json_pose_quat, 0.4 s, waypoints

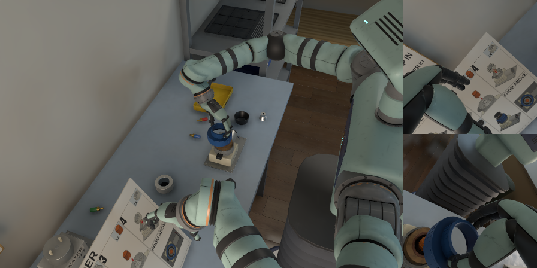R 441 -119 165, 0 0 -100, -91 42 0, 49, tips 13 8 105, 20 70 106, 5 70 105. L 382 325 309, 0 0 -100, -100 0 0, 81, tips 13 10 103, 18 -89 104, 3 -90 105. Base. Camera 168 637 990, 28 -63 -73, -93 -37 -4
{"right": {"position": [0.441, -0.119, 0.165], "rotation": [0.001, 0.536, -0.844, 0.001], "gripper": 0.049, "thumb": [0.013, 0.008, 0.105], "index": [0.020, 0.070, 0.106], "middle": [0.005, 0.070, 0.105]}, "left": {"position": [0.382, 0.325, 0.309], "rotation": [0.001, -0.708, 0.707, 0.000], "gripper": 0.081, "thumb": [0.013, 0.010, 0.103], "index": [0.018, -0.089, 0.104], "middle": [0.003, -0.090, 0.105]}, "base": [0.000, 0.000, 0.000]}

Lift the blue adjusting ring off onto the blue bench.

{"right": {"position": [0.468, -0.020, 0.098], "rotation": [0.001, 0.335, -0.942, -0.002], "gripper": 0.035, "thumb": [0.014, 0.034, 0.100], "index": [0.019, 0.058, 0.104], "middle": [0.005, 0.058, 0.103]}, "left": {"position": [0.382, 0.326, 0.308], "rotation": [0.000, -0.708, 0.707, -0.001]}}
